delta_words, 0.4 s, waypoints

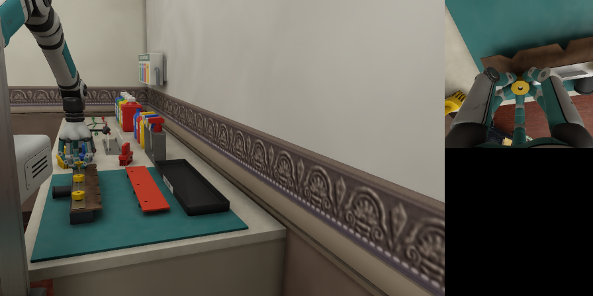R -484 344 1142, 0 100 0, -69 0 -73, 23, tips 0 -20 145, 22 -7 146, 12 16 146, -8 15 142, -16 -5 145. Camera 411, 1 23 97, 100 -3 0

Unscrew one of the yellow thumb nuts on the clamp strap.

R right 3 up 2 near 3 ccw 37 open 2t500499500i501500500m500500501r500500501l500500500
